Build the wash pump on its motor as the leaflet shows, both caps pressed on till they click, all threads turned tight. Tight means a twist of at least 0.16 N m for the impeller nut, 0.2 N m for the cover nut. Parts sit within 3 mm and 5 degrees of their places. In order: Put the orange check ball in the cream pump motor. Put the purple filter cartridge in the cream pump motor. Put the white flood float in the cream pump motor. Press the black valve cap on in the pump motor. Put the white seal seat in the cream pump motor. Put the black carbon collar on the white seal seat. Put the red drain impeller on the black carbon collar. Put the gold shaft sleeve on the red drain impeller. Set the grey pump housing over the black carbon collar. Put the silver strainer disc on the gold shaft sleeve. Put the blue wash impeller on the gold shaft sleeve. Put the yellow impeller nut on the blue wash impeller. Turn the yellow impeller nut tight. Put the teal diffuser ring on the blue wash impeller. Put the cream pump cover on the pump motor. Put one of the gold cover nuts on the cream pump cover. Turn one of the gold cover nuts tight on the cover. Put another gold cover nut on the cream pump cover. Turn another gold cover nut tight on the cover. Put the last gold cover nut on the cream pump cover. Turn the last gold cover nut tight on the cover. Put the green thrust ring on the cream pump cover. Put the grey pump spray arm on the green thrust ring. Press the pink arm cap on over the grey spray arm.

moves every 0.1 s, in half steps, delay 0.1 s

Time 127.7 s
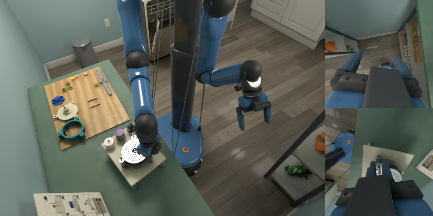C551 R478699348498600501453500412021e466637426 L585674368521588458403515481094e544674447

R499510502
R500510500
R500508500
R502508501
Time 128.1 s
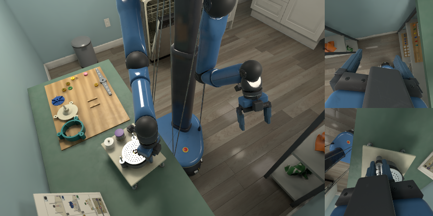C551 R478701348498600501453500412021e466636426 L585674368521588458403515481094e544674447

R501510503
R500508500
R500508500
R500506500
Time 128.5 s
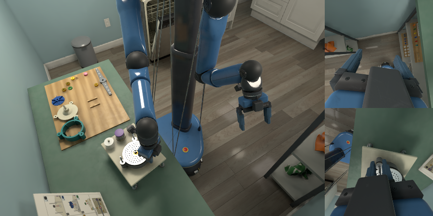C551 R478703348498600501453500412021e466636426 L585674368521588458403515481094e544674447

hold
hold
R499500502500500500510
R499500502500500500508
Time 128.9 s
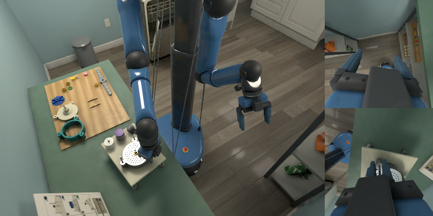C551 R478704348498600501453500412021e466636426 L585674368521588458403515481094e544674447

hold
hold
hold
R500500500
